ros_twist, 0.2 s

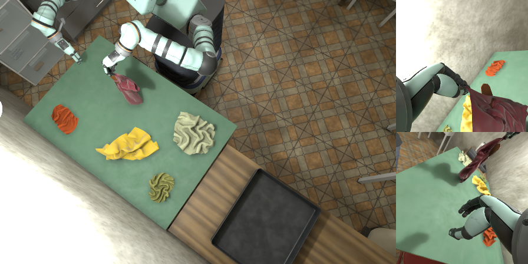R 595 -215 103, 0 0 -100, 23 97 0, 40, tips 13 13 105, 18 66 105, 3 66 105. L 599 90 289, 29 -8 -95, -92 26 -31, 0, tips 10 -37 104, 18 -37 104, 3 -37 105. Base. Camera 797 667 1245, -20 -15 -97, -57 82 -1

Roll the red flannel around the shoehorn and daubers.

right_twist: {linear: {x: 0.000, y: 0.000, z: 0.000}, angular: {x: 0.00, y: 0.00, z: 0.00}}
right_gripper: {position: 0.040}
right_thumb: {thumb_x: 0.000, thumb_y: 0.000, thumb_z: 0.000}
right_index: {index_x: 0.000, index_y: 0.000, index_z: 0.000}
right_middle: {middle_x: 0.000, middle_y: 0.000, middle_z: 0.000}
left_twist: {linear: {x: 0.006, y: -0.118, z: -0.004}, angular: {x: -0.01, y: -0.02, z: -0.05}}
left_gripper: {position: 0.000}
left_thumb: {thumb_x: 0.000, thumb_y: 0.000, thumb_z: 0.000}
left_index: {index_x: 0.000, index_y: 0.000, index_z: 0.000}
left_middle: {middle_x: 0.000, middle_y: 0.000, middle_z: 0.000}
cmd_vel: {linear: {x: 0.000, y: 0.000}, angular: {z: 0.00}}
